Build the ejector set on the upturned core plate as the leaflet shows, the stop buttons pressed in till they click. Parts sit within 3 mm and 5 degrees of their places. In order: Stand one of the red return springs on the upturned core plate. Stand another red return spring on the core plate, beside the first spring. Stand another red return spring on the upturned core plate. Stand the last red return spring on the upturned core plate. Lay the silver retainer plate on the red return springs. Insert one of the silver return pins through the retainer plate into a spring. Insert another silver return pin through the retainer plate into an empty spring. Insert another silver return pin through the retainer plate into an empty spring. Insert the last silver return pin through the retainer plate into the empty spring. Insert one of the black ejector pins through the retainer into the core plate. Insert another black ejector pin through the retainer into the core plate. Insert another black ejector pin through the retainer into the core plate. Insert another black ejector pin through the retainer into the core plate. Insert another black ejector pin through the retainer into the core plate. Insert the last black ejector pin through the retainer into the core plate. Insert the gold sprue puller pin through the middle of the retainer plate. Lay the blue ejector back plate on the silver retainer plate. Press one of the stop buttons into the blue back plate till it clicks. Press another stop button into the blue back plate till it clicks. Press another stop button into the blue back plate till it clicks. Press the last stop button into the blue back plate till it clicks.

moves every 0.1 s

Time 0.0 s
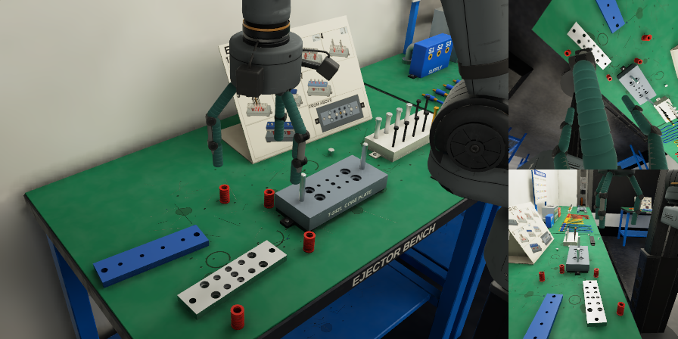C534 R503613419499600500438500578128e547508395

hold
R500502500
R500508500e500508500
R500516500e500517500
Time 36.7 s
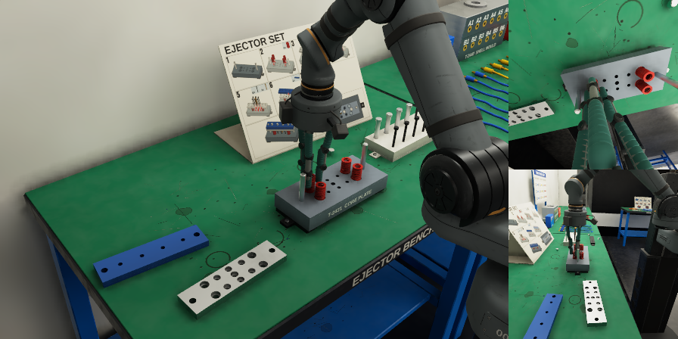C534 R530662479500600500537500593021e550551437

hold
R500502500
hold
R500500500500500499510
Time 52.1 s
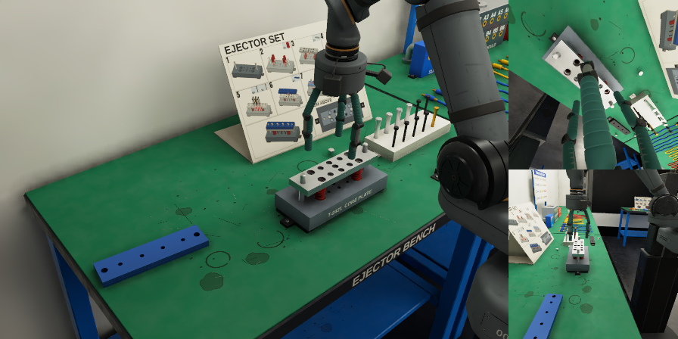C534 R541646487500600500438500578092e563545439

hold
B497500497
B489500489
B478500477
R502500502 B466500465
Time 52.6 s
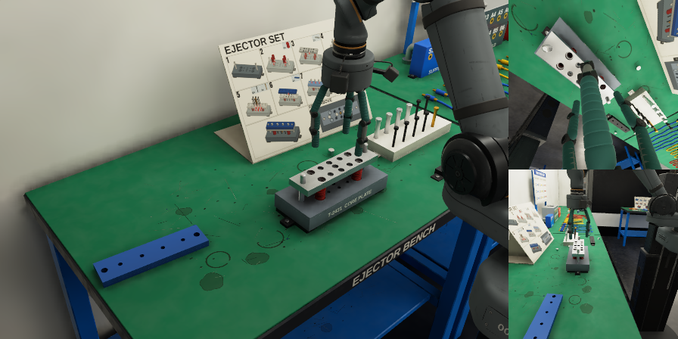C534 R548645492500600500440500580092e568545444

B456498455
B448496446
B442495440
B438491436
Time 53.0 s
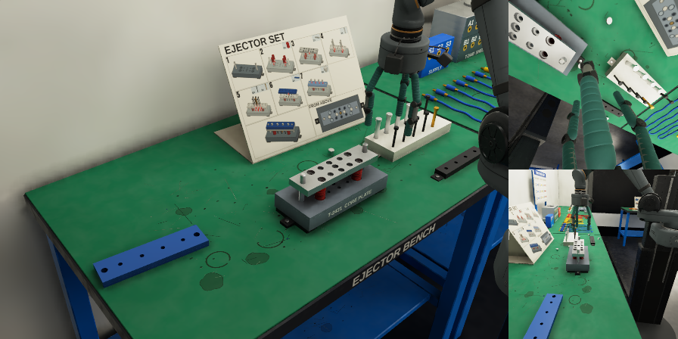C534 R584646516500600500454500589092e596545465

B437487435
B438485435
B442483438
B449482444
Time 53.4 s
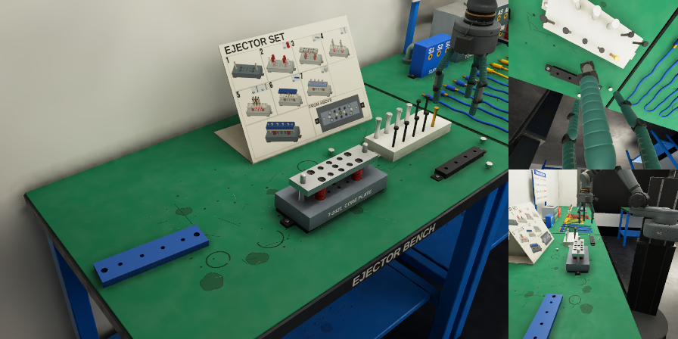C534 R632646541500600500472500596092e633545489

B457483452
B467485461
B477488472
B487493484
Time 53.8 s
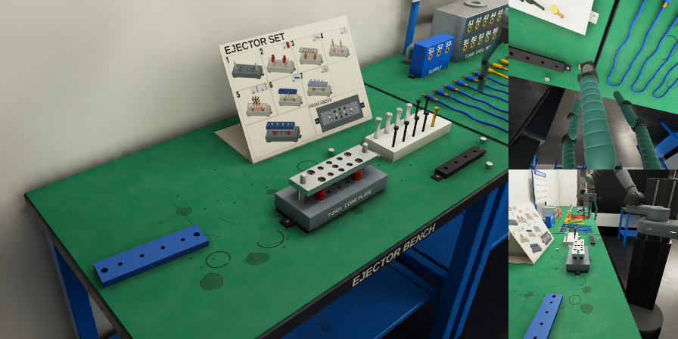C534 R659646553499600500483500599092e656545502

hold
hold
hold
hold
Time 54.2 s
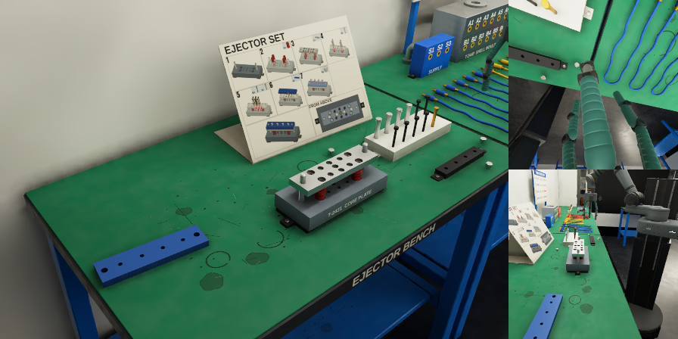C534 R662645554500600500485500599092e657545502

hold
hold
hold
R497500499500500500460
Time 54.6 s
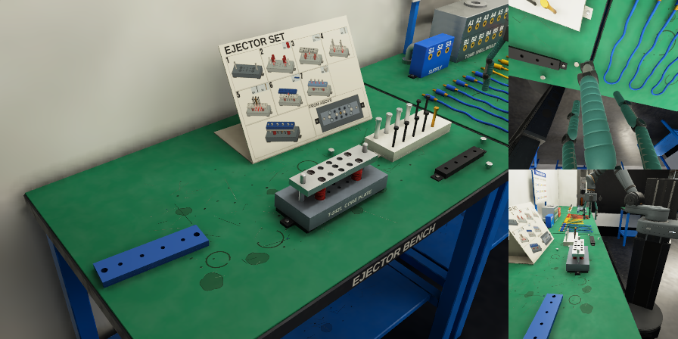C534 R663645555500600500485500599092e657545503

R493500499500501500460
R482500497500502500460
R470500495500504500460
R459500493500505500460
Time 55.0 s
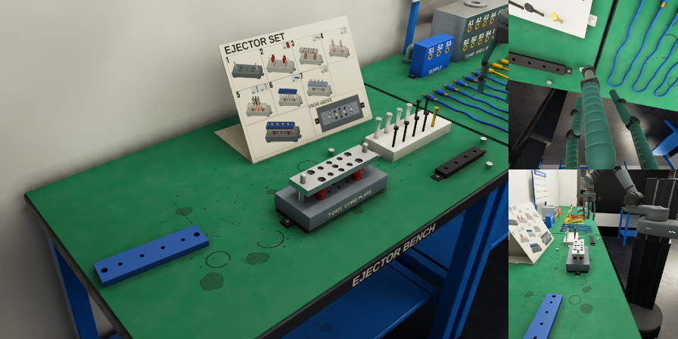C534 R657646554500600500487500599074e653544502

R451500492500506500460
R447501491500506500500
R446501491500506500500
R446500491500506500500
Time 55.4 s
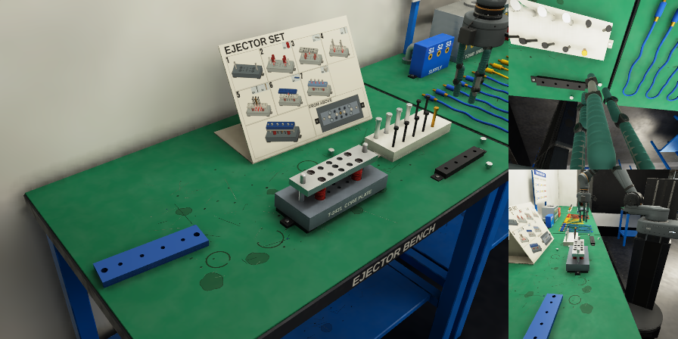C534 R633646550500600500498500600034e639543499

R447500491500507500500
R447500491500507500500
R446500491500506500500
R446501490500506500500
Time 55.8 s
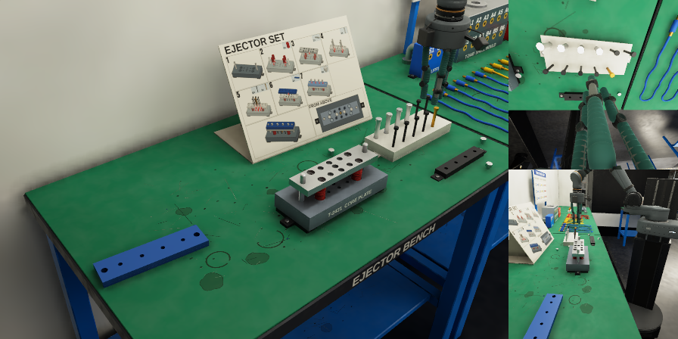C534 R609646546501600500508500600030e625545497

R447501491500506501500
R448503491501506501500
R452506492501506501500
R462512493500505500500
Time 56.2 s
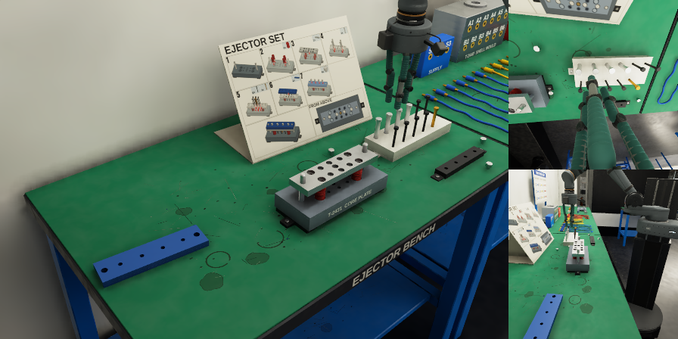C534 R586647542500600500517500598030e611549495

R475516496500503500500
R488513499
R497507500
R500503500
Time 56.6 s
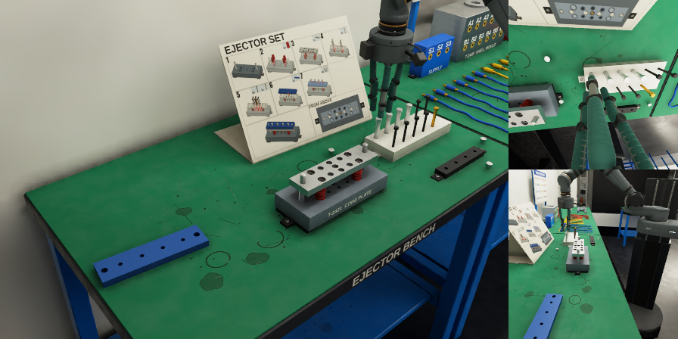C534 R579653541501600500520500598030e606553496

hold
hold
hold
hold
R500502500
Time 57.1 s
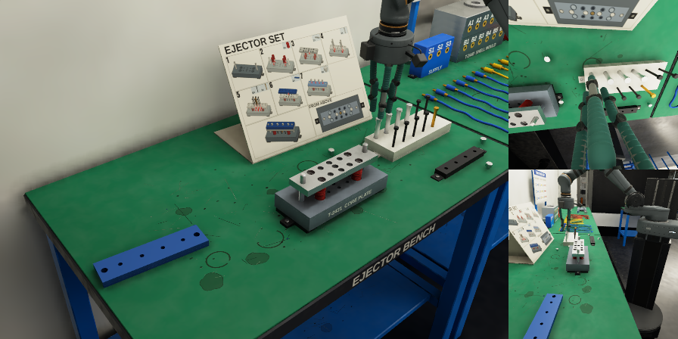C534 R579653541500600500520500598030e606553496

R499504501
R499509501
R499512501500500501500
R499510500
